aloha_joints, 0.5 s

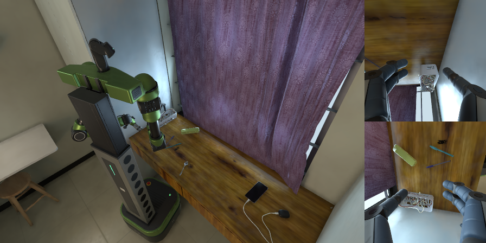R joints -52 1 131 -50 -100 -142, 394 -13 293, 22 -15 -96, -95 19 -24, 70, tips 0 -44 144, 12 43 145, -12 43 145. L joints -31 -44 134 -51 -77 -66, 303 212 140, 46 -8 -89, 37 92 11, 70, tips 0 44 144, 12 -43 145, -12 -43 145. Torso joints 684. Base. Camera -585 -914 1279, 63 45 -64, 52 -85 -9
[-0.540, -0.763, 2.332, -0.893, -1.338, -1.146, 0.55, 0.000, 0.044, 0.144, 0.012, -0.043, 0.145, -0.012, -0.043, 0.145, -0.908, 0.009, 2.292, -0.878, -1.740, -2.486, 0.56, 0.000, -0.044, 0.144, 0.012, 0.043, 0.145, -0.012, 0.043, 0.145, 0.684, 0.000, 0.000, 0.000]

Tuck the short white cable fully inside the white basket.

done
